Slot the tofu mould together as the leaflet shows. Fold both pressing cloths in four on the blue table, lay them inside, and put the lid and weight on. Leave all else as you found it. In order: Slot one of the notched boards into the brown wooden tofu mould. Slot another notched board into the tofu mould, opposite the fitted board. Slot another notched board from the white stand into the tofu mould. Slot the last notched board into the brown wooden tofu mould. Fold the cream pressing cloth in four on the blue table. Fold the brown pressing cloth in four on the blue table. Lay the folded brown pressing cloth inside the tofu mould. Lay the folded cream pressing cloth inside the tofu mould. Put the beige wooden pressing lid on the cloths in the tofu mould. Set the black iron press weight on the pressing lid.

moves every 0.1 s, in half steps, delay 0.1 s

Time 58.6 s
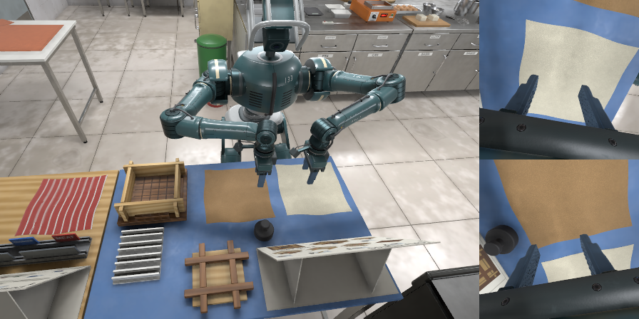C546 R527683404499600500492500600060e452636420 L572683408500600500492500600060e631613448

B492535500
B492533500
B492531500
B492529500
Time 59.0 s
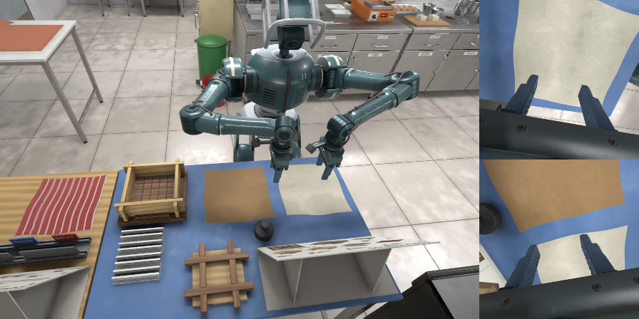C546 R541683410499600500492500600060e467636426 L586683414500600500492500600060e646613453

B493527500
B494524500
B495522501
B495520501
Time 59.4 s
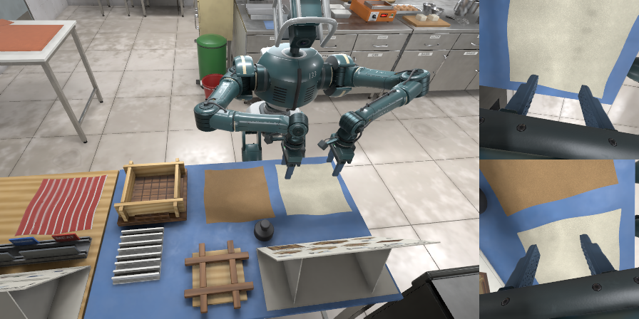C546 R552683414499600500492500600060e478636430 L596683418500600500492500600060e657613458

B496518500
B496515500
B497512500
B498508500
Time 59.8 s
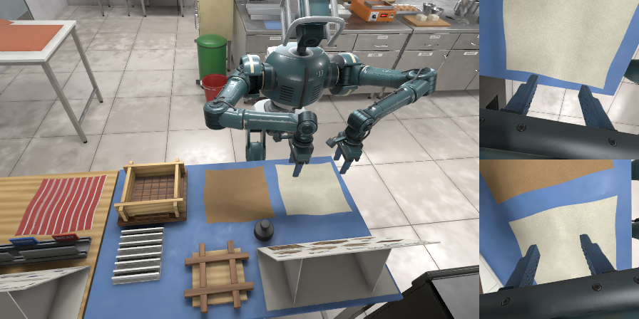C546 R559683417499600500492500600060e485636433 L604683421500600500491500600060e664613461

B499506500
hold
hold
hold
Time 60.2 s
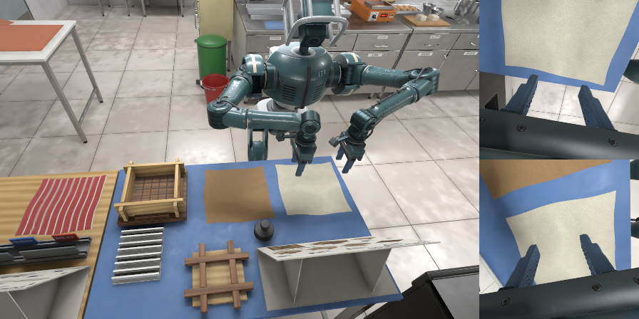C546 R561683418499600500492500600060e488636434 L606683422500600500491500600060e667613462

hold
hold
R500502500 L500504500
R499518502 L500520500
R499540502 L500540500
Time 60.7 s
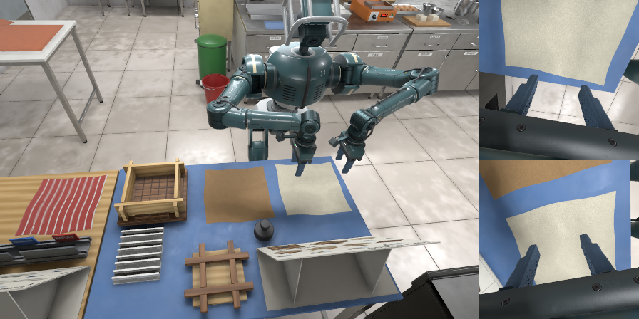C546 R561683418499600500492500600060e488636434 L605683422500600500491500600060e667613462

R500568503500502500500 L500566500500502500500
R499586504 L499586502e494538482
R498592506500502500500 L499594502500504500500e489538481
R497586503 L499586502
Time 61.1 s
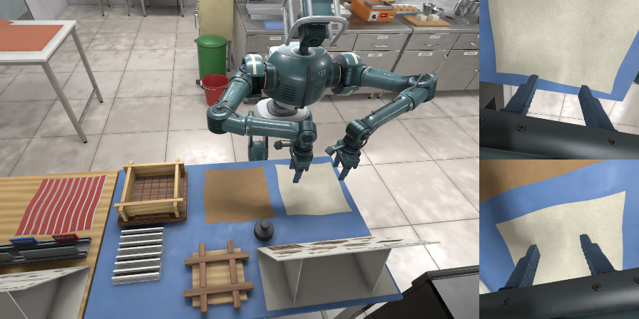C546 R561696418499600500493500600060e487642434 L605696422500600500492500600060e667619459

R499570502 L500570500
R500552500 L500554500
R500536500 L500536500
R499524502 L500522500
